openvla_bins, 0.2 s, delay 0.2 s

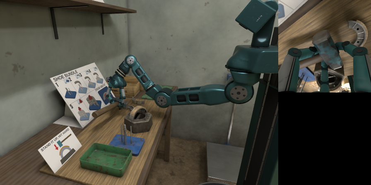R -123 59 1009, -4 97 23, 97 -1 23, 38, tips 0 -20 151, 32 18 152, -23 13 152. Base. Camera 501, -2 -94 -35

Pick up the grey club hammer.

144 120 129 123 107 146 41 128 128 128 128 128 127 128 128 128 128 128 128
